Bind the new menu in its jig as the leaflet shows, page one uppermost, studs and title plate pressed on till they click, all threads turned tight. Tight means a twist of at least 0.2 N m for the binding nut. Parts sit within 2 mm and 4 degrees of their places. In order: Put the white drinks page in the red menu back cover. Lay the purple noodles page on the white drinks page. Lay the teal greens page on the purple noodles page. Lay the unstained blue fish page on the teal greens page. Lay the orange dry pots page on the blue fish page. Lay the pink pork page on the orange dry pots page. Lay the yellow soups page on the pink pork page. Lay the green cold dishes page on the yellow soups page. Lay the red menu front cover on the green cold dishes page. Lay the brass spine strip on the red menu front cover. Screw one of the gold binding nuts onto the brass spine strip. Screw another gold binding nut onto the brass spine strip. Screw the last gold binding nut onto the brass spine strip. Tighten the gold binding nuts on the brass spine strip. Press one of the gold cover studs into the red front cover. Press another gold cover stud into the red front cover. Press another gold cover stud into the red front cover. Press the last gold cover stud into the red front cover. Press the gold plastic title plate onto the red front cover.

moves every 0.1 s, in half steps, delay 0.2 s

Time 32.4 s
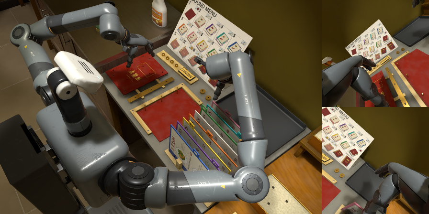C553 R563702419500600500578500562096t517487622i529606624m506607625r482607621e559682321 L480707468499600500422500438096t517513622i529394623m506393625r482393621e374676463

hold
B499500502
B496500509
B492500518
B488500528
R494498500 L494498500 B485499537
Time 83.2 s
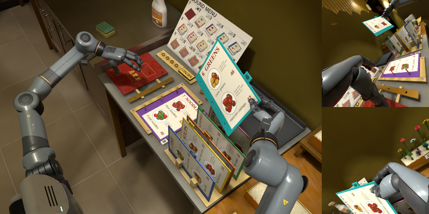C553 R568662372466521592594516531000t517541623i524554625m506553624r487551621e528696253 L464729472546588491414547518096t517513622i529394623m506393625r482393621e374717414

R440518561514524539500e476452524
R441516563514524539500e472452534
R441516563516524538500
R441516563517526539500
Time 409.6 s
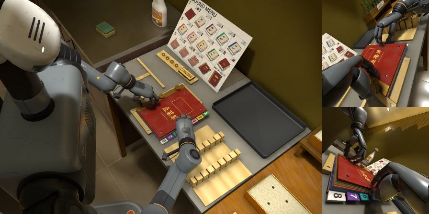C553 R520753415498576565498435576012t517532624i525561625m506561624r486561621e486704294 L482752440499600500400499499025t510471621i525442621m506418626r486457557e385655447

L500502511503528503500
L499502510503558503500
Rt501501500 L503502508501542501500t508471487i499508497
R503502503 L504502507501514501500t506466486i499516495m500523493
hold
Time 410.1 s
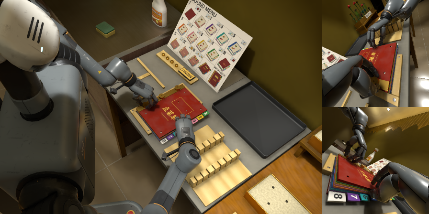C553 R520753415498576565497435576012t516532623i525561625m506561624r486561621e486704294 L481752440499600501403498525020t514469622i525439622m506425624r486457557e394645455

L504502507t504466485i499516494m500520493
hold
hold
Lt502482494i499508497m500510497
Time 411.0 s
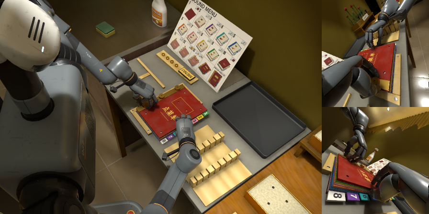C553 R520753415498576565498435576012t517532624i525561625m506561624r486561621e487704294 L482752441498600501404498527024t513473623i525439623m506426625r486457557e397642457

Lt501509500i501489501m500491500r500501504
L501500501500504500500t503515500i502482501m500487499r500501505
L501500501500520500500t504511501i501486501m500487499r500501505
Rt500502500 L500502500500540500500t503505501i501494501m500494500r500501505
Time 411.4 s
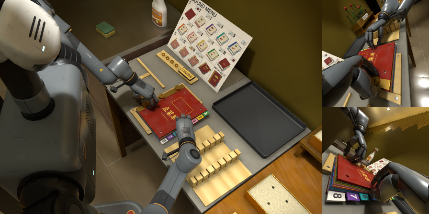C553 R520753415498576564498435576012t517532624i525561625m506561624r486561621e487704294 L482752441498600501404498527031t512476623i525434623m506423625r486457558e397643457

L500502497499556499500t501500501m500503501r500501504
L499502499499564499500t501499500m500507500r500501503
L497502503500564500500m500507500r500501502e584472518
L497500506501558501500m500505500
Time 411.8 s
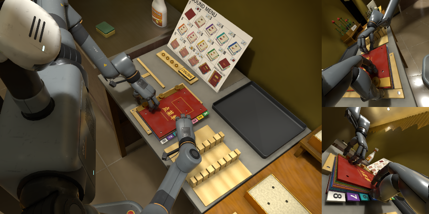C553 R520753415498576564498435576012t516532624i525561625m506561624r486561621e486704294 L482752441500600501418499557052t516486624i526421625m506414625r487459565e410634462

Rt501502499 L493502504500542503500m500503500
L493502501500526503500m500502500
L494502500500512503500
Rt501501500
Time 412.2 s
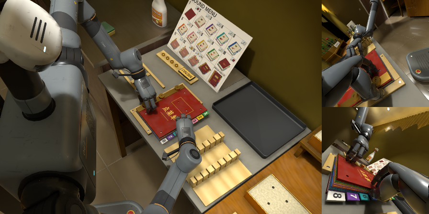C553 R520753415498576564498436576012t517533624i525561625m506561624r486561621e487704294 L482752442500600501444499583049t517486623i527420625m506420625r487460567e423631464

Li500502499
L499502499500500500500
hold
hold
Lt500495500i500505500m500505500
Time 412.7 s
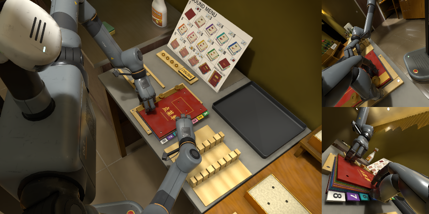C553 R520753415498576565498435576012t517532624i525561625m506561624r486561621e487704294 L481752442499600501446498584048t517486623i526422624m506421624r487460567e423632465

L500502500t500489500i499510500m500511500
Lt500489500i499511500m500512500
Lt500490500i499510500m500512500
Lt500490500i499510500m500507500
Lt500495500i500504500m500505500
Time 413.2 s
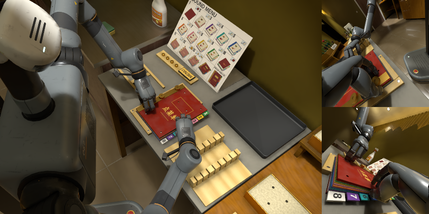C553 R520753415498576565498435576012t517532624i525561625m506561624r486561621e487704294 L481753441499600501446499584030t517477623i526430624m506430624r487460567e423632465

Lt500503500i500505500m500499500
Lt501486496i500506498m500508497r500500499
Rt501502499 Lt503471489i499513496m500515494r500500497
L500502503t505460481i499518492m500520490
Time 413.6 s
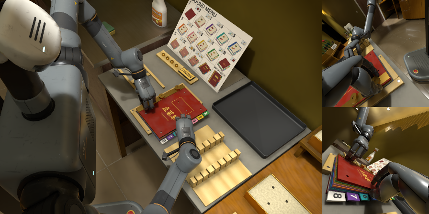C553 R520753415498576565498435576012t517532624i525561625m506561624r486561621e487704294 L481752441499600501446499584021t517474624i525437625m506435625r487460567e423632465

Li499517493r500500497
Rt501502500 Lt505462482i499518493m500520490r500500497
Lr500500497
Lt504464483r500500497
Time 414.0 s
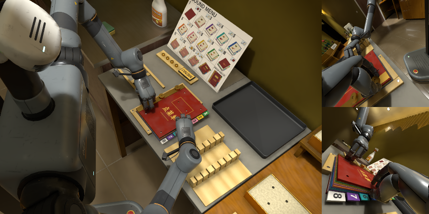C553 R520753415498576564498435576012t517532623i525561625m506561624r486561621e487704294 L481753442499600501446499584016t517470623i525439624m506437624r487460563e423632465

Lt504466485i499516494m500519491r500500497
Lt504468486i499515494m500518492
Rt501503500 Lt503469487i499514495m500517492r500499498
Lt503470488i499513495m500516493
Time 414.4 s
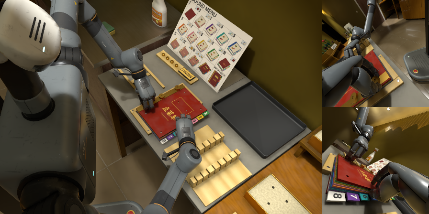C553 R520753415498576565498435576012t517532624i525561625m506561624r486561621e487704294 L481753442499600501446498584016t517470623i525439624m506437624r487460559e423632465

L500500500500506500500t503471489r500499499
L501500499499534499500t503472489i499513496r500499499
Rt501502499 L500500500500560500500t503473490i499512496m500515494r500499499
L499500501501548501500t501473490r500499499
L499502501m500513494
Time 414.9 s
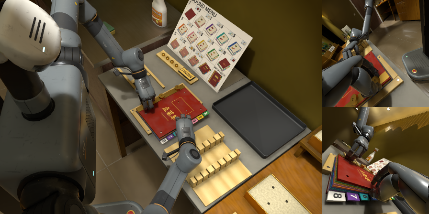C553 R520753415498576564498435576012t517533624i525561625m506561624r486561621e487704294 L481753442500600501456499590016t518471623i525439624m506437624r487459557e424634465

Lt496474490r500499500
hold
hold
L497502500
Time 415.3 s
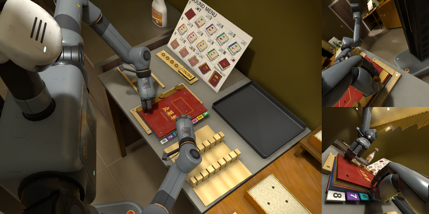C553 R520753415498576564498435576012t517533623i525561625m506561624r486561621e487704294 L482752442500600501474499597016t522470623i525437625m506439624r486457556e425637465

L497502500500506500500t494474490i499514495
L497502500500520500500
L497502500501532501500
L497502500501526501500
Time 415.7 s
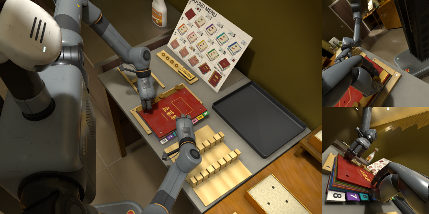C553 R520753415498576565498435576012t517533623i525561625m506561624r486561621e487704294 L482752442500600501475499597016t522470623i525437625m506439624r486457557e425637465

Lt492473490m500511495
hold
hold
L494502500501520501500t490473489m500510495
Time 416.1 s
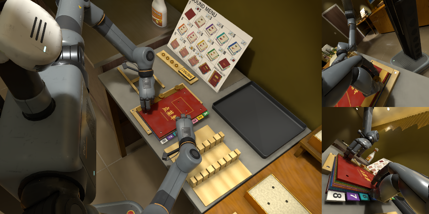C553 R520753415498576564498435576012t517533623i525561625m506561624r486561621e487704294 L482752442500600500488499599016t523471623i525435625m506440624r486457557e427639466

L494502500501534501500
Rt500502500 L496502501501528501500
Lt503472489m500511494
L492504500
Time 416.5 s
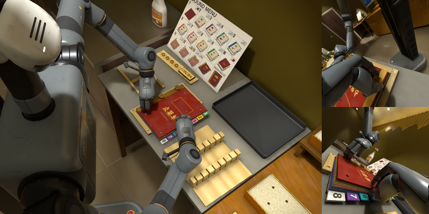C553 R520753415498576564498435576012t517533623i525561625m506561624r486561621e487704294 L482752442500600501495499600018t522471624i525434625m506440624r486457557e428641466

hold
hold
L492504500m500510495
R499500501 Lt500480493i499512496m500504497r500501502
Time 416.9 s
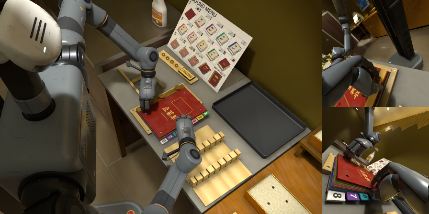C553 R520753415498576565498435576011t517533624i525561625m506561624r486561621e487704294 L482752442500600501503499600018t519471623i525433626m506441623r486457557e428642466

Rt500501500 Lt498498498i500500498m500491500r500502506
Lt498511500i501491499m500483501r500501507
L491502497500504500500t498513501i501490500m500483502r500501506
Rt501501499 Lt499513501i501491500r500501505
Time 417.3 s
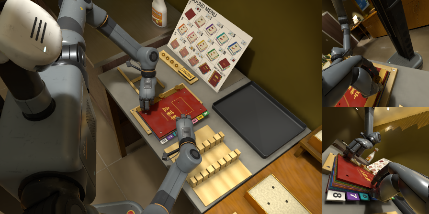C553 R520754415498576565498435576011t517533624i525561625m506561624r486561621e487704294 L482752442500600501503499600022t518472623i526431625m506436623r487459561e428642466

Rt501501499 Lt499505500i501494500m500497500
L501498501t500501500i500496500
L501482501t500499500i500501500
R500500500 L504468501500498500500
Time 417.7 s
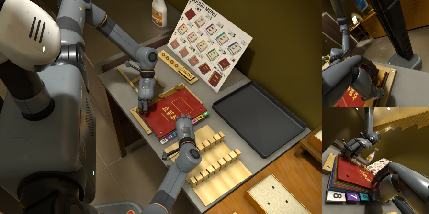C553 R520753415498576564498436576012t516532623i525561625m506561624r486561621e487704294 L481753442500600501505499600046t517484624i526421624m506423624r487460567e428642466

L513476507500484500500
L524490515500470500500i500501500
Rt501501500 L540500528500450500500
L554502536500436500500
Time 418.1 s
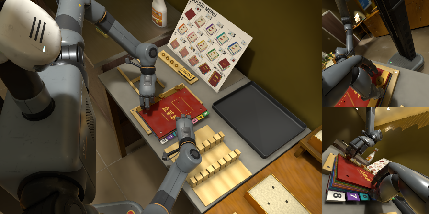C553 R520753415498576565497435576012t517532623i525561625m506561624r486561621e487704294 L483748443500600501497499600044t517484624i526422624m506423624r487460567e428637466

L558500538500430500500
Rt501502500 L555500538500432500500
L546500531501444499500
L533502521501458499500
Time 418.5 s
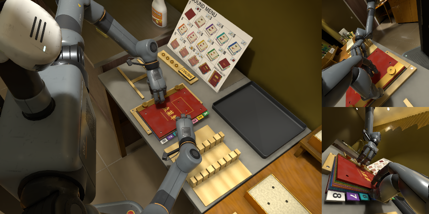C553 R520754415498576564498435576012t517532623i525561625m506561624r486561621e487704294 L494748451498600501452498588044t517484624i526423625m506423624r487460567e427638466

R499500501 L517512511501476499500
L506524503
L501524501
L500516500
